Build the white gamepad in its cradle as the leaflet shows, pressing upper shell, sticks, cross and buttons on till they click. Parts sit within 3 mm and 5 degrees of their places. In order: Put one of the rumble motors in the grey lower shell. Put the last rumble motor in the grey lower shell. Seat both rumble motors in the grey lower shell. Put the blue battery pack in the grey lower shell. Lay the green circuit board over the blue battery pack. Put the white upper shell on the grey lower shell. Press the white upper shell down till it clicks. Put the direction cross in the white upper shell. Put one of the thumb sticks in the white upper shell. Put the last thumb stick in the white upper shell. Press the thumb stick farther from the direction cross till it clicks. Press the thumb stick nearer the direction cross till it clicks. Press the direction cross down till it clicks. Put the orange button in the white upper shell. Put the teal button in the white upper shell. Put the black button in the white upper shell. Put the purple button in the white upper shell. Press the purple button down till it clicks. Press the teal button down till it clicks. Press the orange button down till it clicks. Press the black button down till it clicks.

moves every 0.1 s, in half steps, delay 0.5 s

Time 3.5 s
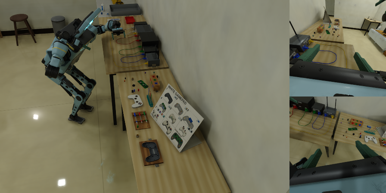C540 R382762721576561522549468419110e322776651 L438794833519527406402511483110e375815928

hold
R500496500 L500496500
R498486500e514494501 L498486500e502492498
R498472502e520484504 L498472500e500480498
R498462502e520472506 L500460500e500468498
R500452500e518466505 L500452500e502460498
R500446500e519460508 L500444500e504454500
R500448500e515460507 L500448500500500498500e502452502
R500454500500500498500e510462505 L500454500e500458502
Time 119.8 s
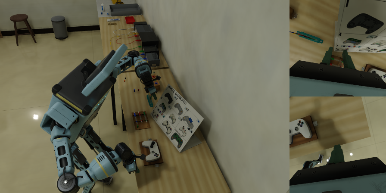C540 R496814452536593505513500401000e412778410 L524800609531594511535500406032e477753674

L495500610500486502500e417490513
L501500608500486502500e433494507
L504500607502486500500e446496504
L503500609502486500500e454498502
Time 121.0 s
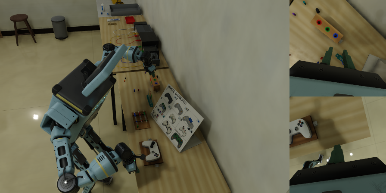C540 R496814452536593505513500401000e412778410 L521800680525595519562499422032e432747685

L522568578502488500500e538512497
L521580568502488500500e544516495
L519586560500490500500e549518494
L518582554500492498500e551518494
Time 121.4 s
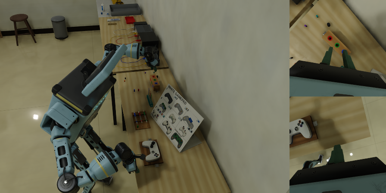C540 R496814452536593505513500401000e412778410 L526803703523595522570500429032e437748685

L516574545500492498500
L513554533500494500500
L509534519
L503516508502498500500
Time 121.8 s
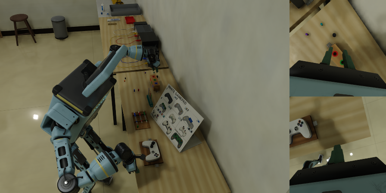C540 R496814452536593505513500401000e412779410 L530820719520595523576500435032e447751684

hold
hold
hold
hold
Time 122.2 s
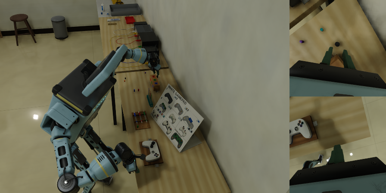C540 R496814452535593505513500401000e412779410 L533832727519595524579500438032e457753683

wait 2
L502506502
L504516506
L507528509
L509534511
L507528511
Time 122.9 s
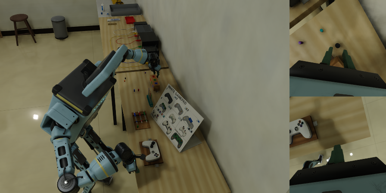C540 R496814452536593505513500401000e412779410 L532833727519595525579500439032e457754682

L506520506
hold
L500502502
hold
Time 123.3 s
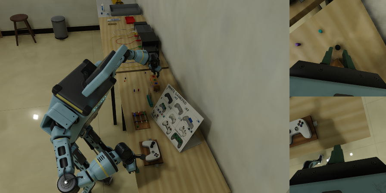C540 R496814452536593505513500401000e412779410 L534838729519595525579500439032e462755681

hold
hold
hold
hold
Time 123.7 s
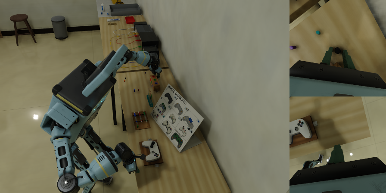C540 R496814452536593505513500401000e412779410 L534841730519595525579500439032e465756680

L500500500500500500479
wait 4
L500500500500500500493
hold
hold
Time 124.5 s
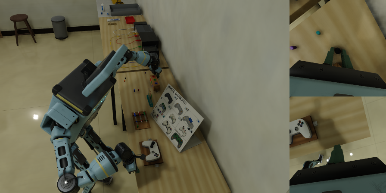C540 R496814452536593505513500401000e412779410 L534841730519595525579500439017e465756680

L500494500
L500480500
L500458500500502500500
L498434498500504500500
L496414494500506500500
L497402488500510500500e457492513
L496406472500512500500e455494510
L492420447498516500500e453492510
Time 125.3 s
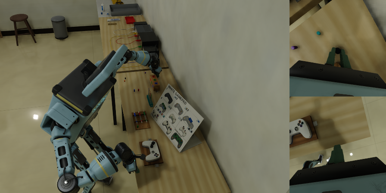C540 R496814452536593505513500401000e412779410 L535838730519595525579500438017e462755681

L488442423500518500500e451490510
L485468407500520500500e449490506
L486488397500520500500e458494505
L486498395498518502500e466502503
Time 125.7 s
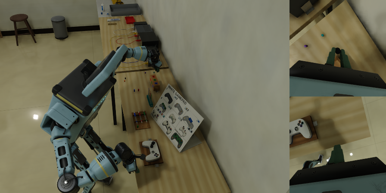C540 R496814452536593505513500401000e412779410 L534818728521595524575500434017e453752684

L486500393498518500500
L484506392498520502500
L484502394498520502500
L484502392498518500500e494502500
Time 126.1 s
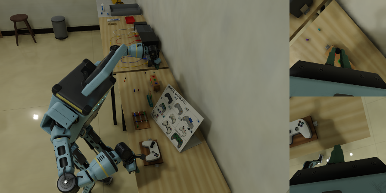C540 R496815452535593505513500401000e412779410 L531808710524595521565501424017e442751685

L484502392500518500500e498506500
L484502394500518502500e506502500
L484502394498518502500e516500499
L486500395498520500500e524500498
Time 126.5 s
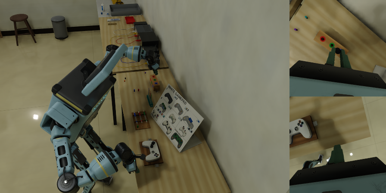C540 R496814453535593505513500401000e412778410 L529807690527595518555500417017e438750685

L486500393500520500500e532502499
L484500394500518500500e540504497
L486502395498518502500e555504492
L494502395498518502500e567506489
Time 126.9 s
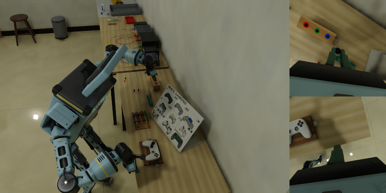C540 R496814452536593505513500401000e412779410 L525807664529595514542501409017e438750685

L502502394500520500500
L514500395500520500500
L518500395500518500500
L514500395500518500500
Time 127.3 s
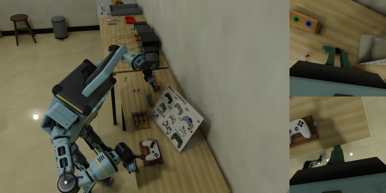C540 R496814452536593505513500401000e412778410 L522807641531595509528500404017e448750685

L507500392498518500500
L498500394498516500500
L490500395500518500500
L482500394500518500500
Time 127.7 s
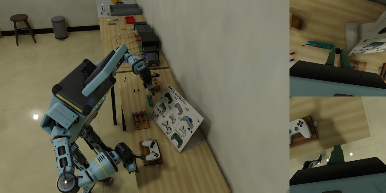C540 R496814452536593505513500401000e412778410 L523807618531595505514500401017e468752679

L480500394498518500500e578504422
L478500396498518500500
L484498396500520500500
L492498395500520500500
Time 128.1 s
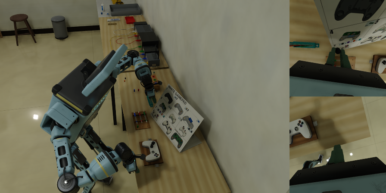C540 R496814452536593505513500401000e412778410 L524807594532595500501500400017e488755666

L498500396500518502500
L500500394500518500500e544500403
L500500394498518500500e534496400
L500498394498518500500
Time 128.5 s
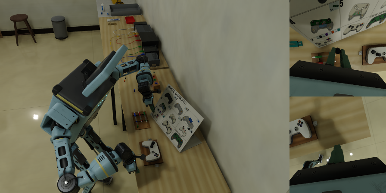C540 R496814452535593505513500401000e412779410 L520807571532595496486500401017e505756648

L500500396500518500500
L500500394500518500500
L500504396500520500500
L500510396498520500500
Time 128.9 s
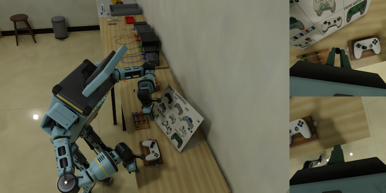C540 R496814452536593505513500401000e412778410 L520807548530595492472500404017e515756626

L501528408498518498500e498508426
L500558428498518498500
L502578452498514500500
L502586478500510500500
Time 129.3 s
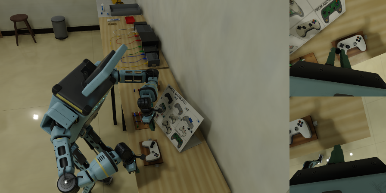C540 R496814452535593505513500401000e412778410 L520807527529595488461500408017e518757609

L502574494500506500500
L500550500
L500528502
hold
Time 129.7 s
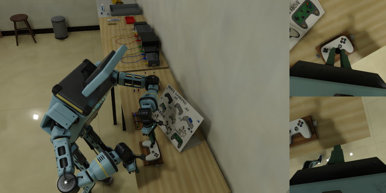C540 R496814452536593505513500401000e412778410 L520817506527595484447500415017e517763590

hold
hold
hold
hold
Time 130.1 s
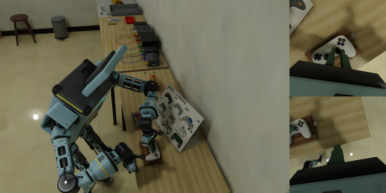C540 R496814452536593505513500401000e412778410 L520830504526595483444500417017e516769589

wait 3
L498502500
hold
hold
L500504498
L500506498
L500508500
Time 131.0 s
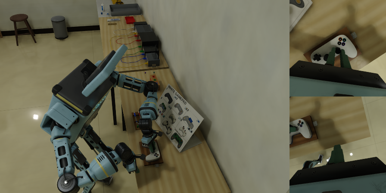C540 R496814452536593505513500401000e412778410 L520831504526595482444500417017e516769589

L500508502
L500510502
L500512502
L500512502
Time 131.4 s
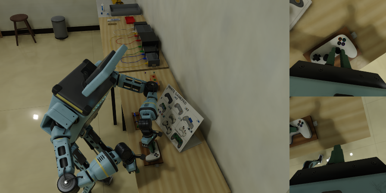C540 R496814452536593505513500401000e412778410 L520832504526595482444500417017e516770589

hold
hold
L500506500502500500515
L500502500
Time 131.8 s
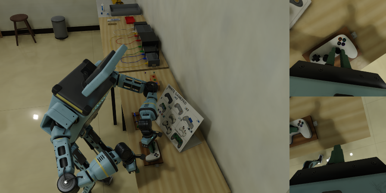C540 R496814453536593505513500401000e412778410 L520832504526595482444500417017e515770589

L500496500
hold
L500490500
L500484500
L500482500
L500482500
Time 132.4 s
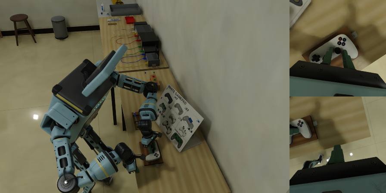C540 R496814452535593505513500401000e412779410 L520833504526595483444501417032e515770589

L500488500
hold
hold
L500496500500500500468
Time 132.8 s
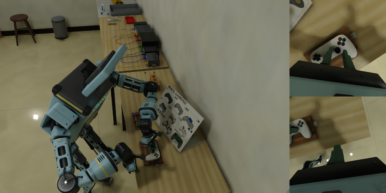C540 R496814452536593505513500401000e412778410 L520830504526595483444500417032e516769589

L500492500500500502500
L500496500505500510500
L502500500513500519500
L500502498516500523500
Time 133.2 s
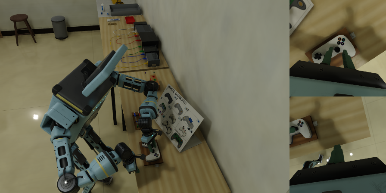C540 R496814452536593505513500401000e412778410 L520828504526595483444500417032e516768589

L500502500516500523500
L500502500514502521500
L500502500512500521500
L500504500509500513500
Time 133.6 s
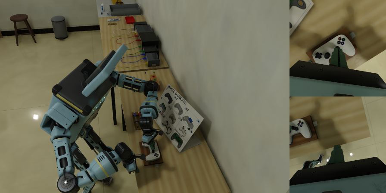C540 R496814453536593505513500401000e412778410 L520827504519597487444500417000e516767587

L500510500
L500522500
L500532500
L500536500
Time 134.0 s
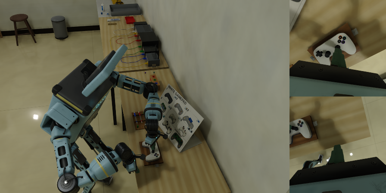C540 R496814452536593505513500401000e412778410 L520828504502600498444500417000e514767582

L500544502
L500542500
hold
hold
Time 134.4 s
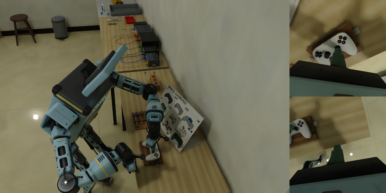C540 R496814453536593505513500401000e412778410 L520831504501600500444500417000e514769580

L500500502
L500470506e507478509
L498464520e510476525
L493480540e511488541
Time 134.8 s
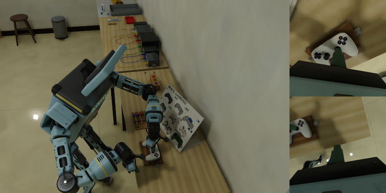C540 R495814453536593505513500401000e412778410 L520832504501600499444500417000e513770580

L490498549
L492502546
L494504528
L497510508
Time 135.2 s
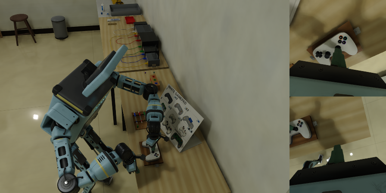C540 R496814452535593505513500401000e412779410 L520829505501600500444500417000e514768581

L500522500
L500532500
L500536500
L502540500
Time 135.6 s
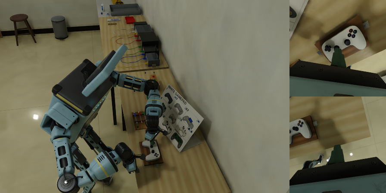C540 R496814453536593505513500401000e412778410 L518828515501600499444500417000e516767592

L502536500
hold
hold
hold
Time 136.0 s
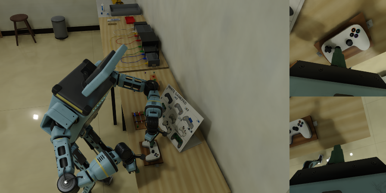C540 R496814453536593505513500401000e412778410 L518832515501600499444500417000e516769591

hold
L502508500
L502486504
L507482515
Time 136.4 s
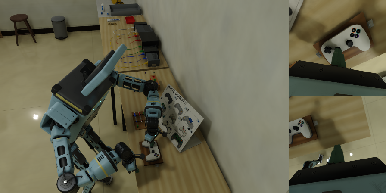C540 R495814453536593505513500401000e412778410 L518832515501600499444500417000e516769591

L510486529
L511496535
L513500533
L509506519
L504512504
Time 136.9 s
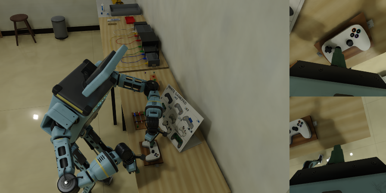C540 R496814452535593505513500401000e412778410 L518830516500600500444500417000e516768593

L500520500
L500528500
L500532500
L500536500
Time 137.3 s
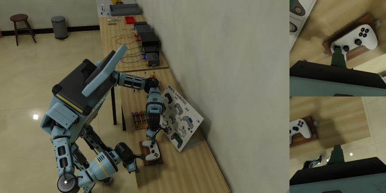C540 R496814453536593505513500401000e412778410 L520830522501600500444500417000e517768599

L500538500
hold
hold
hold
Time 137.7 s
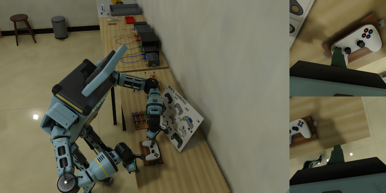C540 R496814453536593505513500401000e412778410 L521833522501600499444500417000e516770599

hold
L500524500
L500512500
L500500500
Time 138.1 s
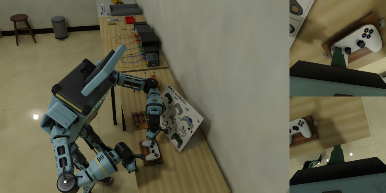C540 R495814453536593505513500401000e412778410 L521834522501600499444500417000e516770599

L500488500
L500486500
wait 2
L500500500
L500498500500500500523
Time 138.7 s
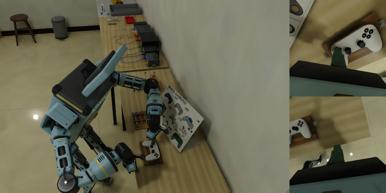C540 R496814452535593505513500401000e412779410 L521833522500600500444500417000e517770599

L498488500
L496476506500498500500e504482506
L486472531498490498500
L473476558498482498500
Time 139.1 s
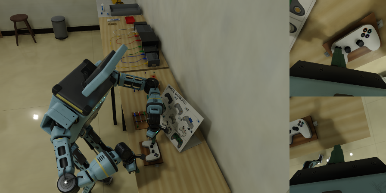C540 R496814452536593505513500401000e412778410 L521832522501600500444500417000e517769599

L464486579498474496500
L457496589498472496500
L455502593498470496500
L456502595498470496500
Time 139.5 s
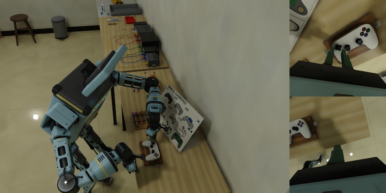C540 R496814452536593505513500401000e412778410 L520828524501600499445500416023e517767600

L457502593500470496500
L459502593500470496500e469492584
L481500589500468494500e465486584
L505500585500468494500
